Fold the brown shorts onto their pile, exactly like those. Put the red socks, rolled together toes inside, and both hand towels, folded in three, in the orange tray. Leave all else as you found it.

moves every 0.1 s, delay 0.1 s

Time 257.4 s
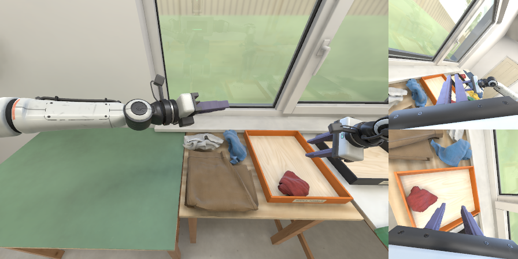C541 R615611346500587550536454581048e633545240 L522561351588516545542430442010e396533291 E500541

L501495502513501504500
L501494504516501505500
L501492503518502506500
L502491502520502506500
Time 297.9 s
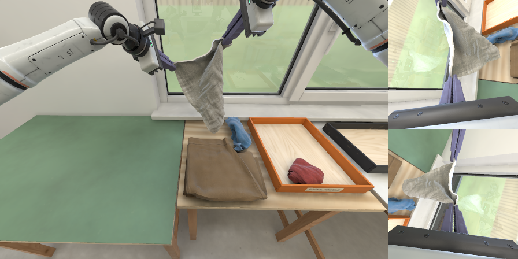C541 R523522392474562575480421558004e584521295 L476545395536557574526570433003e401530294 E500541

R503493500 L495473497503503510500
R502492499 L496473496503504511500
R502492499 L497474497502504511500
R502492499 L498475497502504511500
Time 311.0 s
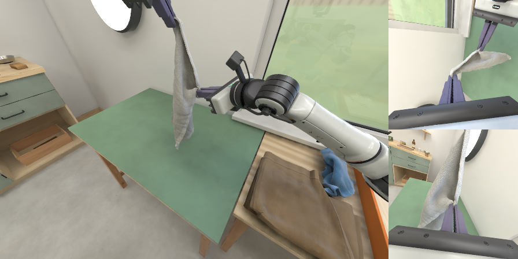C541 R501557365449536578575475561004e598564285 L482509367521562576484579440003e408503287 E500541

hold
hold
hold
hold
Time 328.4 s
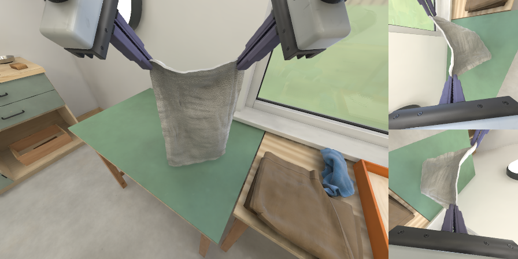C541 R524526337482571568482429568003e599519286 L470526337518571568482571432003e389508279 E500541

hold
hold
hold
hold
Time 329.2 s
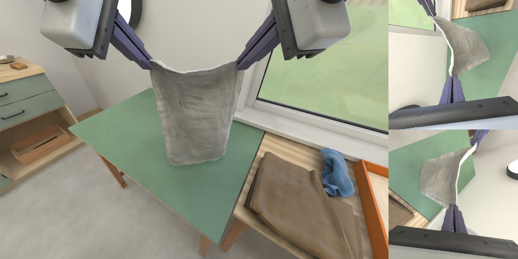C541 R524526337482571568482429568003e599519286 L470526337518571568482571432003e389508279 E500541

hold
hold
hold
R500500504 L500500505
R500500510500500500500 L500501510
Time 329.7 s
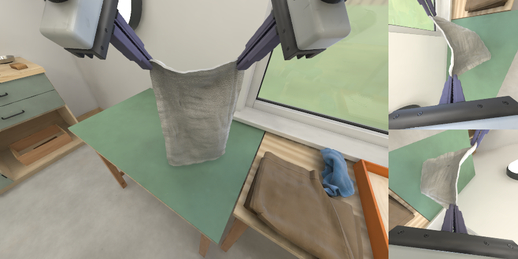C541 R524526337482571568482429568003e599519287 L470526337518571568482571432003e390508279 E500541

R500502515500501501500 L500502515500499499500
R500502519 L500502519500498498500
R501502524500501502500 L500502523500498498500
R501502527500501502500 L500503527500499498500
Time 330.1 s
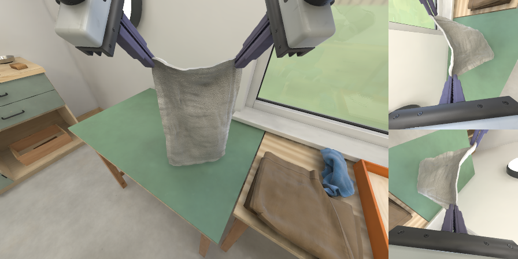C541 R524527343482571568483429569003e598520287 L470526343518571568484571431003e391509281 E500541

R501503529500502502500 L499503529500499498500e505503505
R500502529501502502500 L499503529500498498500e506502505
R500502529501501502500 L500502529500498498500
R501503529500501502500 L500502529500498498500
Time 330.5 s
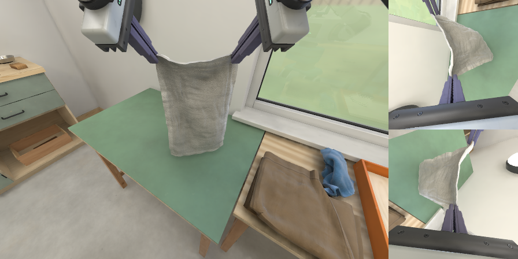C541 R524528357481570569488429569003e595522290 L470528357519571568487571430003e395511284 E500541

R501503529500502502500 L499502529500498497500
R500502528501502502500 L499503529
R500502528501502502500 L500502529501498498500
R500502529500502502500 L500502528501498498500
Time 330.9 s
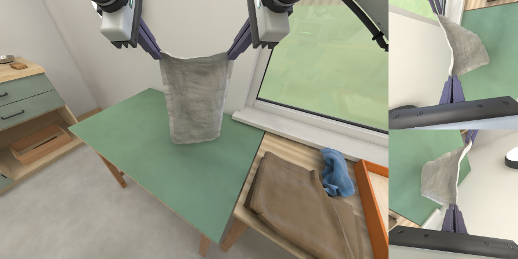C541 R524529370481570569492429570003e591523293 L469529370519570568491571430003e399513288 E500541

R500502529500501502500 L500503528500498497500
R500502529500501502500 L499502529500498497500
R501503529500502502500 L499502529500498498500
R501502528501502502500 L500502528501499498500
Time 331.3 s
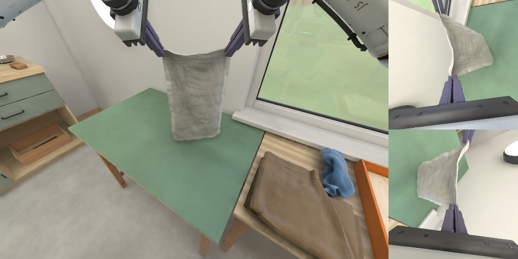C541 R524530383480570568495430571003e585523295 L469530383520570569496571429003e406514292 E500541

R500502525501502502500 L500502525501499498500
R500502520500502502500 L500501521500498498500
R501501515 L500501515
R500500511501501501500 L500501510
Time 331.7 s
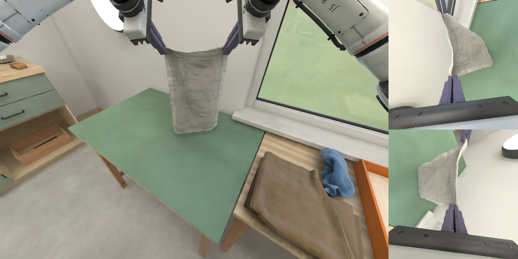C541 R525531393480570569499430571003e580523297 L469531393521570569499571429003e411515294 E500541

L499500506
R500500501
L500500500500499499500
hold
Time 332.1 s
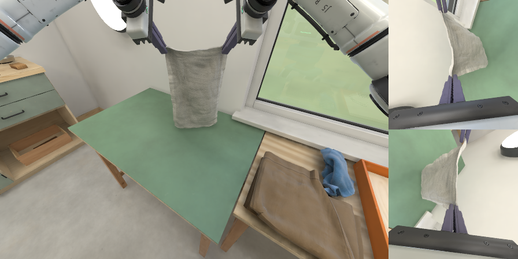C541 R525531395480569570500429570003e578522298 L469531396520569569499571429003e413515295 E500541

hold
hold
hold
hold
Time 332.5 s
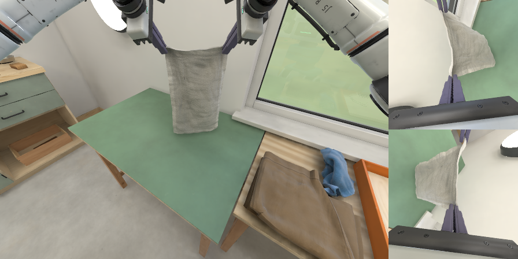C541 R525531396480569570500429570003e578522298 L469531396520569569500571429003e413515295 E500541

hold
hold
hold
R499504497 L500504497
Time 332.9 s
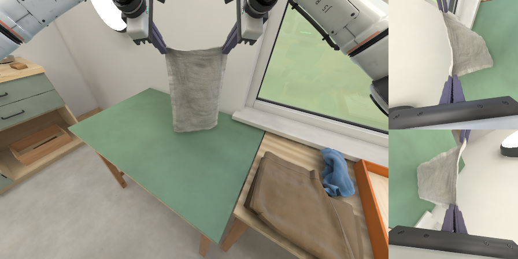C541 R525531395480569570500429570003e578522298 L469531396520569569500571429003e413515295 E500541

R499510494499500501500 L500510493
R500516491 L500516490
R500520488499500501500 L500520488499501500500
R500524483498500500500 L500524483498501499500
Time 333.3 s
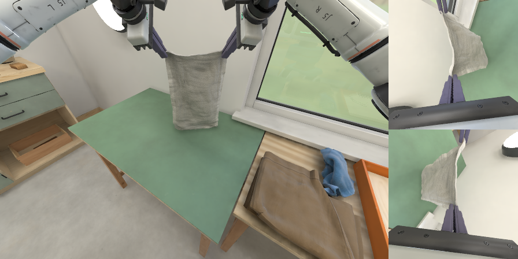C541 R524536392479569569500429571003e583527297 L469536392521569569500571429003e407518294 E500541

R500527480497500500500 L500527479497500499500
R499527477497500500500 L499527477
R500527475497500501500 L500527476497500500500
R500526474497500501500 L500526474497500500500
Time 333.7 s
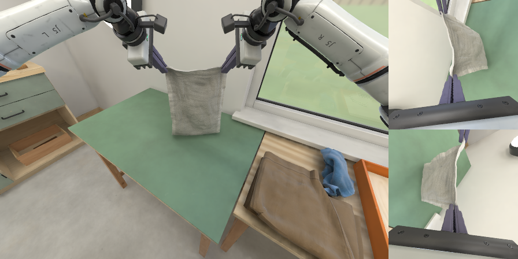C541 R524548383479571567500431573003e591534294 L469548383521571567500569428003e399524291 E500541

R500525474497500500500 L500525474497500500500
R500524473497500500500 L500525473497500500500
R500524473496500500500 L500525473496500500500e488505493
R500525473496500500500 L500524473496500500500e489504493
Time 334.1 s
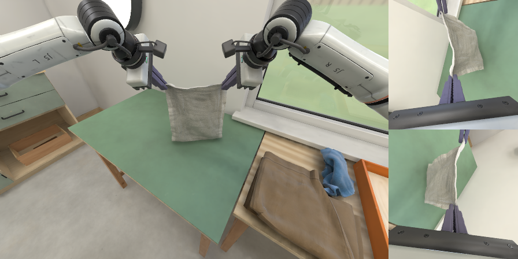C541 R524558373479573565500434575003e597538291 L469558373521573565500567425003e394527289 E500541

R500525473495500500500 L500524474495500500500
R500525474495500500500 L499526474495500500500
R500526474494500500500 L500526474495500500500
R500526474494500500500 L500526474495500500500
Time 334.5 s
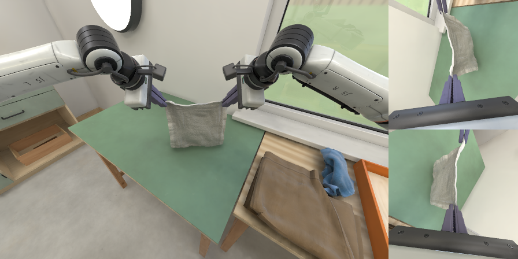C541 R524569361479577560500438579003e601542288 L469569361521577561500562422003e389530286 E500541

R500525474495500500500 L500526474494500500500
R500525474495500500500 L499526474494500500500
R500525473494500500500 L500525473494500500500
R499525473494500500500 L500524473495500500500
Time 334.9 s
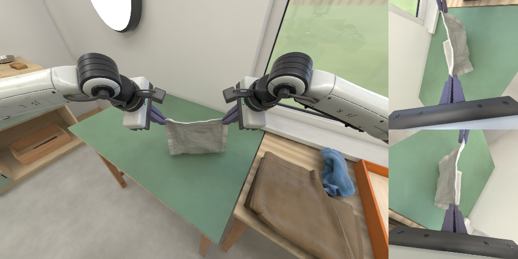C541 R524580349479581555500444583003e605547285 L469581349521581555500556417003e386534284 E500541

R500525473495500500500 L500525473495500500500
R500524473495500500500 L500524473494500500500
R500523472494500500500 L500523473494500500500e495505496
R500522472494500500500 L500522472495500500500e495504496
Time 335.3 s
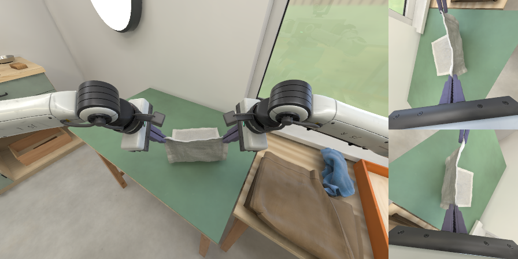C541 R524591337479585548501451587003e608551282 L469591337521585548500549413003e383538282 E500541

R500521471495500500500 L500522471495500500500
R500520471494500500500 L500520471494500500500
R500519471493500500500 L500519471492500500500
R500519470492500500500 L499519470492500501500
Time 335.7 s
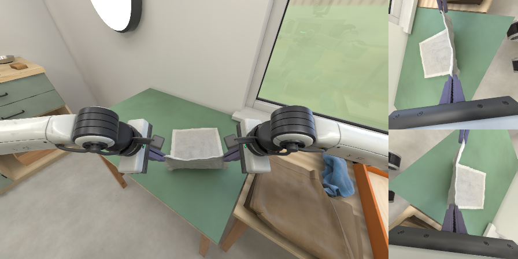C541 R524601324479588541501458591003e610555279 L469601325521588542500543410003e381541280 E500541

R500518469491500500500 L499518469492500501500
R500517468491500500500 L500517468491500500500
R500516468492499500500 L500517468491500500500
R500516468492499500500 L500517468492500500500e498504498
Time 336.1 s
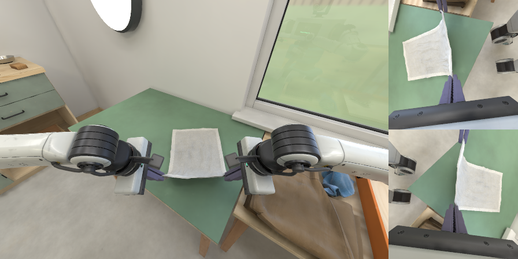C541 R524609311479593530501469595003e611558277 L469609311521593531500531405003e380544279 E500541

R499516467491500500500 L500516467492500500500
R499515466491500499500 L500515467491500500500
R500514467492500500500 L500514467491500500500
R500512470493500500500e502504496 L500512471493500500500
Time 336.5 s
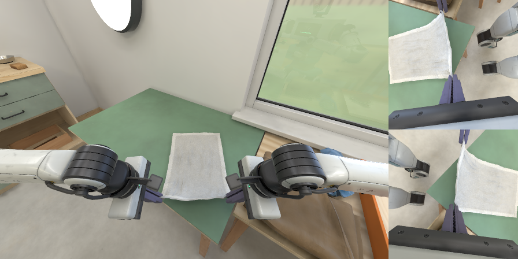C541 R524616296479596519500481598003e612561275 L468616296521596519500519402003e380547278 E500541

R500509475494500500500e501502498 L500510475494501500500
R500507482495500500500 L500507481495501500500
R500505486496500500500 L500505486496500500500
R500502493
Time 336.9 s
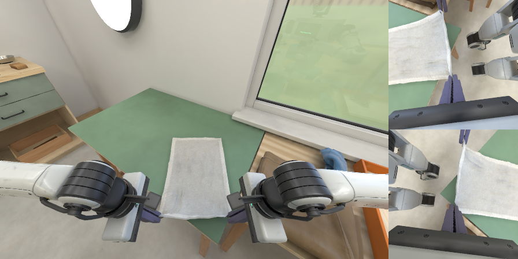C541 R524620284479597510500490600003e613563273 L468621285521597510499510401003e379550277 E500541

R500501498 L500500498
hold
L500500500
hold
R500500500499500500500
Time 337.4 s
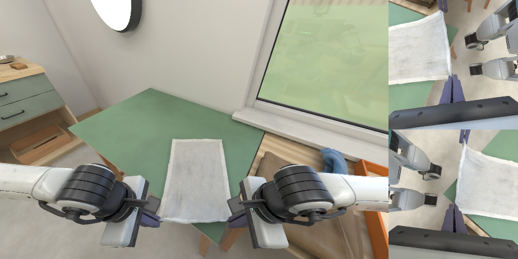C541 R524620283479597509500491600003e613564273 L468621283521597509499509400003e379550277 E500541

R500500498497500500500 L500500497498500500500
R500500495495500500500 L501500494495500500500
R500500491493500500500 L501500491492500500500
R501500489491500500500 L501499489491500500500
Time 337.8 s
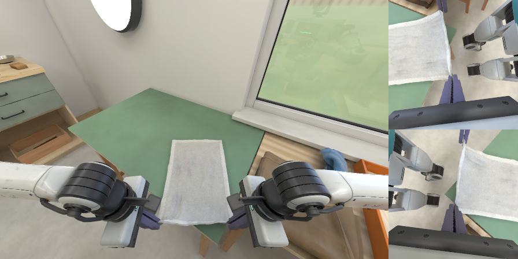C541 R524621281479598504500496600003e613563273 L469621282521598504499504400003e380550277 E500541

R501500488490500500500 L501499487490500500500
R501501488490500500500 L501500487490500500500
R500501490492500500500 L500500490492499500500
R500500493494499500500 L500500493494499500500
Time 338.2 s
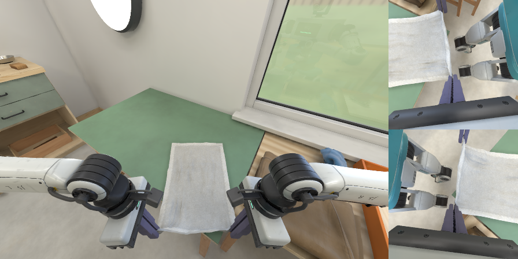C541 R524621276479597489501512599003e613564273 L469621276521597489500489401003e380550278 E500541

L500500496
hold
hold
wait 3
R501496502 L500496502499500500500
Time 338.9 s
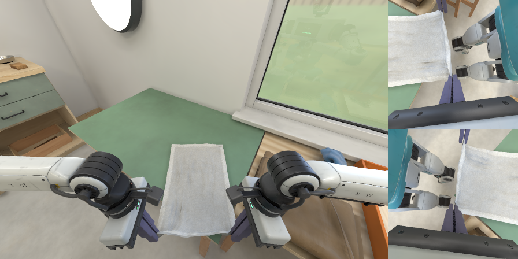C541 R524621275479597486500514599003e612564273 L469621275521597487500486401003e380550278 E500541

R501492504499501499500 L500491505
R501488507498501499500 L500487508499500500500
R501484511498500500500 L500485511498501500500e502487504
R501482515498500500500 L500483515e504486505
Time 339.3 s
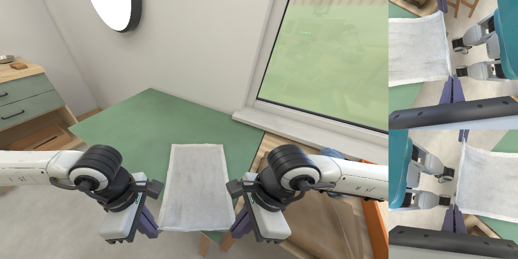C541 R525617277480597485501515599003e612562274 L469617277521597486500486401003e380549278 E500541

R501482518498500500500 L500482518498500500500e503490504
R501484520497500500500 L500483520497500500500
R501487521497500500500 L501486522496500500500
R501489524496500500500 L501489524496500500500
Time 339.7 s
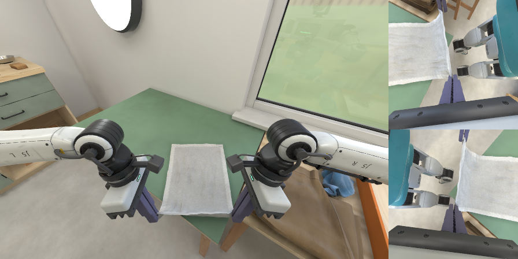C541 R525610285479596482501518598003e611559277 L469610285521596482500482402003e382544280 E500541

R500490526496500500500 L500490526496500500500
R500491528496500500500 L500492527496500500500
R500494528496500500500 L500493528496500500500
R500497527496500500500 L500496528496500500500
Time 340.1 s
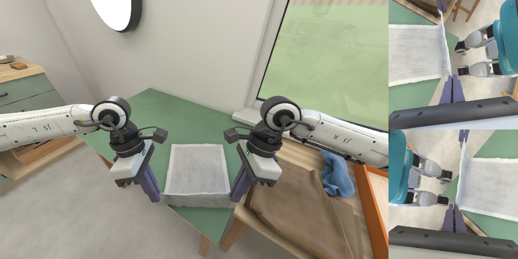C541 R525605296479595476500524597003e606557282 L469605296521595476499476403003e386543284 E500541

R500499526496500500500 L500500527496500500500
R500504526496500499500 L500505526496500501500
R500509527495500499500 L500508526495500501500
R500513527495501500500 L500512526495500500500
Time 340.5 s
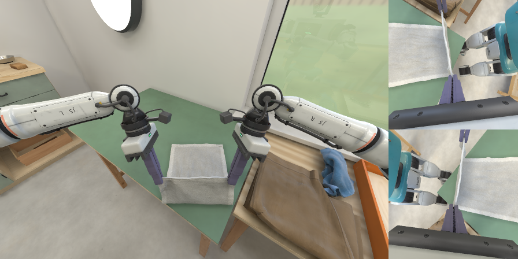C541 R525606309480593469500532595003e598557288 L469605310520593469499468405003e394544290 E500541

R501515525495501500500 L500515525495499500500
R501516523495500500500 L500517524495499500500
R500517522496500500500 L499517523496500500500
R500518521496500500500 L500518521496500500500
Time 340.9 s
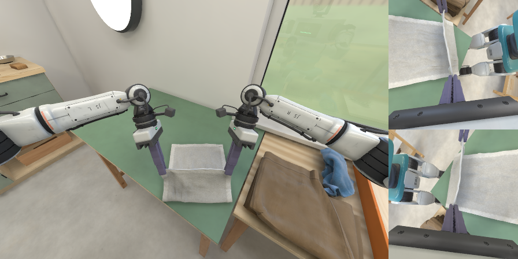C541 R525612320479590461501540592003e589558293 L469612321521590461500460408003e403548295 E500541

R500519519496500500500 L500519519496500501500
R500521517496500500500 L500521517496500501500
R501522516496500500500 L500522515496500500500
R501520514497500499500 L500520514497500500500
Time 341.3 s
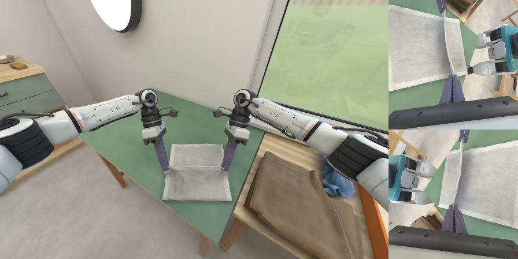C541 R525621328479586454500547588003e578560296 L469621329520587455499454411003e415553298 E500541

R500518511498500499500 L500518511497500500500
R500514508498500500500 L500514508
R500511505 L499511505499500501500
L499506503
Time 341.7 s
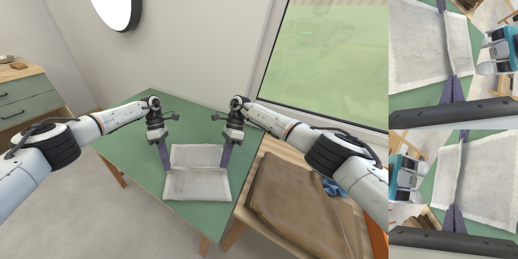C541 R526628333479585451500550587003e571561298 L470627333521585451499450413003e422556300 E500541

hold
R501500500
hold
hold
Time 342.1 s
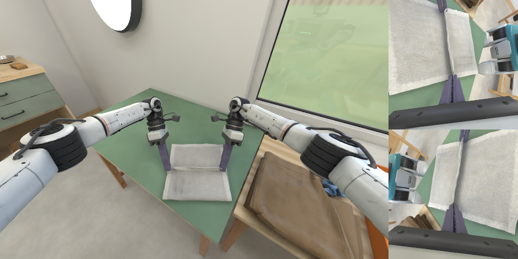C541 R526629333479585451500550587003e570561298 L469629333520585451500450413003e425556300 E500541

R500500500
R500500500499500500510 L500499500500500500510
R500500500499500500505 L500500500500500500505
R500499500500500500507 L500500500499500500507
R500499501 L500500500
